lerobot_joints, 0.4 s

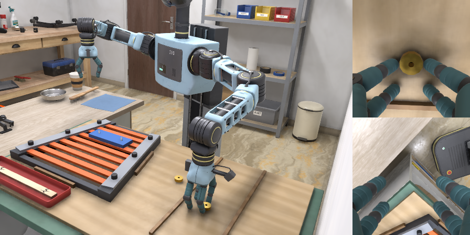R joints 111 64 -93 118 -74 100 75, 400 -239 198, 0 0 -100, -94 34 0, 60, tips 19 -38 131, 19 38 131, -19 37 131, -19 -38 131. L joints 82 83 -92 67 -87 80 12, 414 615 27, 0 0 -100, 89 46 0, 30, tips 19 23 131, 19 -23 131, -19 -23 131, -19 24 131. Torso joints 659. Base. Camera 914 1172 587, -54 -75 -38, -82 57 4
{"right_j1.pos": 111.5, "right_j2.pos": 64.2, "right_j3.pos": -93.0, "right_j4.pos": 118.4, "right_j5.pos": -74.0, "right_j6.pos": 99.7, "right_j7.pos": 75.2, "right_grip.pos": 54, "right_thumb_x.pos": 18.8, "right_thumb_y.pos": -38.2, "right_thumb_z.pos": 131.5, "right_index_x.pos": 18.6, "right_index_y.pos": 37.8, "right_index_z.pos": 130.9, "right_middle_x.pos": -18.6, "right_middle_y.pos": 37.4, "right_middle_z.pos": 131.4, "right_ring_x.pos": -18.6, "right_ring_y.pos": -37.7, "right_ring_z.pos": 131.3, "left_j1.pos": 82.1, "left_j2.pos": 82.9, "left_j3.pos": -92.2, "left_j4.pos": 67.3, "left_j5.pos": -87.2, "left_j6.pos": 80.2, "left_j7.pos": 11.5, "left_grip.pos": 26, "left_thumb_x.pos": 19.0, "left_thumb_y.pos": 22.5, "left_thumb_z.pos": 131.0, "left_index_x.pos": 18.6, "left_index_y.pos": -23.2, "left_index_z.pos": 130.8, "left_middle_x.pos": -18.6, "left_middle_y.pos": -22.7, "left_middle_z.pos": 130.9, "left_ring_x.pos": -18.6, "left_ring_y.pos": 23.6, "left_ring_z.pos": 131.3, "t1.pos": 659.2, "forward.pos": 0.0, "left.pos": 0.0, "turn_left.pos": 0.0}

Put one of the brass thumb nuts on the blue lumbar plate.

{"right_j1.pos": 111.5, "right_j2.pos": 64.2, "right_j3.pos": -93.0, "right_j4.pos": 118.4, "right_j5.pos": -74.0, "right_j6.pos": 99.7, "right_j7.pos": 75.2, "right_grip.pos": 54, "right_thumb_x.pos": 18.8, "right_thumb_y.pos": -38.4, "right_thumb_z.pos": 131.5, "right_index_x.pos": 18.6, "right_index_y.pos": 37.6, "right_index_z.pos": 131.6, "right_middle_x.pos": -18.6, "right_middle_y.pos": 37.8, "right_middle_z.pos": 131.4, "right_ring_x.pos": -18.6, "right_ring_y.pos": -38.0, "right_ring_z.pos": 131.3, "left_j1.pos": 82.3, "left_j2.pos": 83.0, "left_j3.pos": -92.0, "left_j4.pos": 67.3, "left_j5.pos": -87.4, "left_j6.pos": 80.6, "left_j7.pos": 11.4, "left_grip.pos": 9, "left_thumb_x.pos": 19.1, "left_thumb_y.pos": 19.7, "left_thumb_z.pos": 131.0, "left_index_x.pos": 18.6, "left_index_y.pos": -18.1, "left_index_z.pos": 130.7, "left_middle_x.pos": -18.6, "left_middle_y.pos": -17.7, "left_middle_z.pos": 130.9, "left_ring_x.pos": -18.6, "left_ring_y.pos": 17.6, "left_ring_z.pos": 131.3, "t1.pos": 659.2, "forward.pos": 0.0, "left.pos": 0.0, "turn_left.pos": 0.0}
